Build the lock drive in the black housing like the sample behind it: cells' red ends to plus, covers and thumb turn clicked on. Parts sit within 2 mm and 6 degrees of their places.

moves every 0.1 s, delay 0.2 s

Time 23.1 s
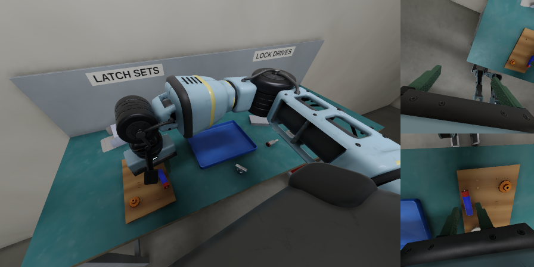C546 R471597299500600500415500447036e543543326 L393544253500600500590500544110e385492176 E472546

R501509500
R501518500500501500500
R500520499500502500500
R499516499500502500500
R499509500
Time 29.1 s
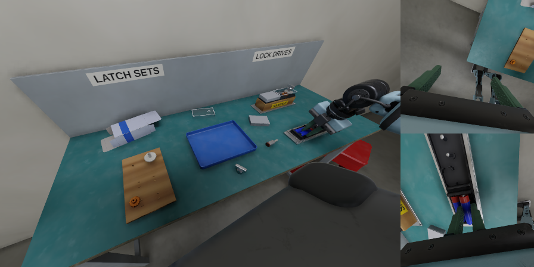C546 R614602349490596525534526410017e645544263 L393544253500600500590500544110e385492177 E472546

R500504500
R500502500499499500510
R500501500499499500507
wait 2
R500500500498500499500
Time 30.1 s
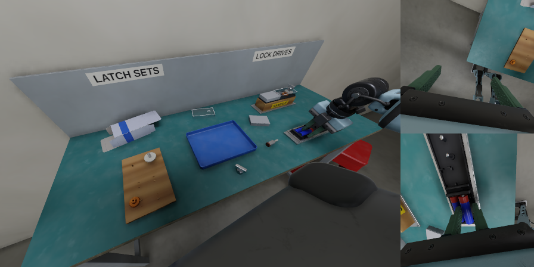C546 R614601348492598519535521409024e644544264 L393544253500600500590500544110e385492176 E472546

R499503502491500495500
R500506501
R501509499
R501514499
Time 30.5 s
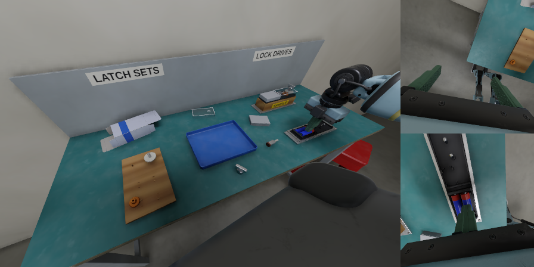C546 R613599348500600500536500407000e641544275 L393543253500600500590500544110e385492176 E472546

R501518499
R500518499
R500518499
hold
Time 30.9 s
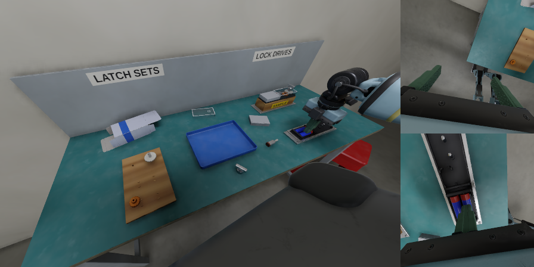C546 R614601349500600501536501407000e641544276 L393544253500600500590500544110e385492177 E472546

hold
R500508499
R498498499
R489487497499499500500
R477478493500498500538
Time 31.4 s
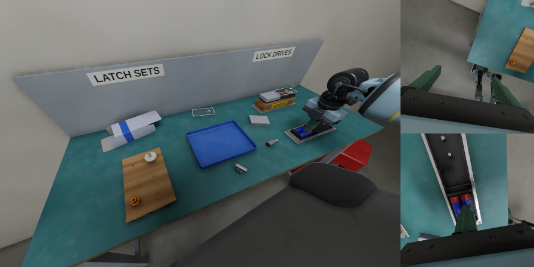C546 R614601349501600501536500407000e641543276 L393544253500600500590500544110e385492177 E472546

R461482488501496500500
R449492486501495501500
R446499486500495501500
R449501486499495500500
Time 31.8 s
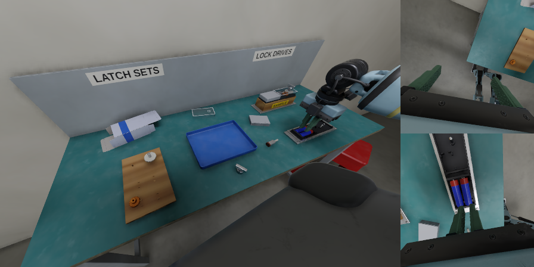C546 R604594346501600500539500408019e640543277 L393543253500600500590500544110e385492176 E472546

R456504487500496500500
R464507490
R475510493
R486512496
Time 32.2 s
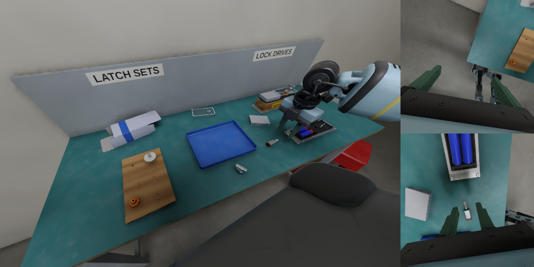C546 R584594340501600500545500411038e636543284 L393543253500600500590500544110e385492176 E472546

R494508498
hold
R500500500
hold
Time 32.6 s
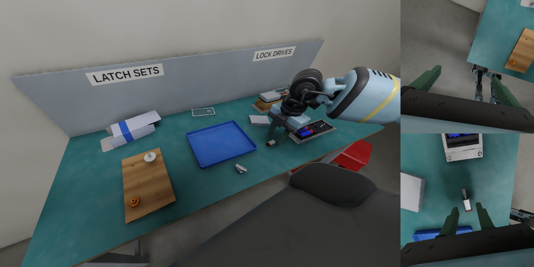C546 R574599337500600500545500411038e634543288 L393543253500600500590500544110e385492176 E472546

R500501500
R500509501
R499517501
R499518500
R499515499
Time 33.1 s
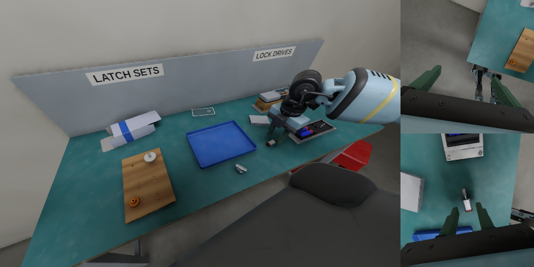C546 R574599337500600501545500411038e634544288 L393543253500600500590500544110e385492176 E472546

R500508499500499500500
hold
R500500500
R499500500500500500472
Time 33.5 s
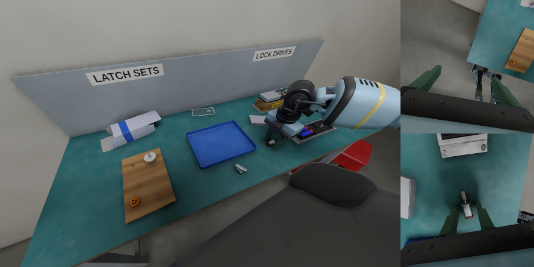C546 R574607337500600500546500411038e634544289 L393543253500600500590500544110e385492176 E472546

hold
R500500500
hold
hold
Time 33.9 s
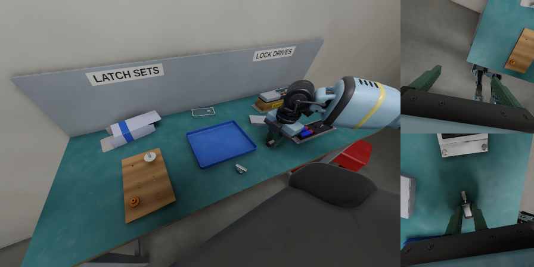C546 R573607337500600500546500411019e634544289 L393543253500600500590500544110e385492176 E472546

hold
R500491500
R501481500
R506474502500501500500
R513472506
R528477512500502500500
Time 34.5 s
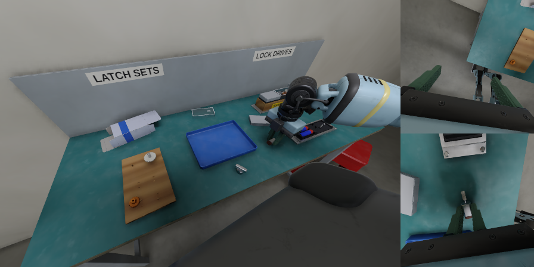C546 R574603337500600500546500411018e634544288 L393543253500600500590500544110e385492176 E472546

R541484517500503500500
R549491521500504499500
R553496522500504499500
R554499522500503499500
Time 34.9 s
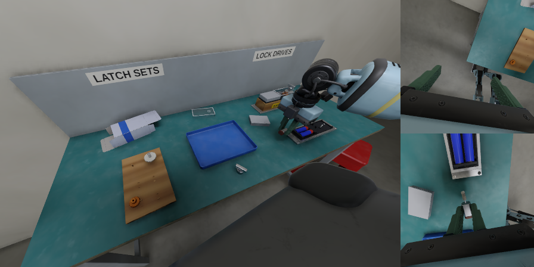C546 R585593342500600500543500410018e637542284 L393543253500600500590500544110e385492176 E472546

R553500522501503499500
R549503521501503499500
R544505519500503500500
R536507516
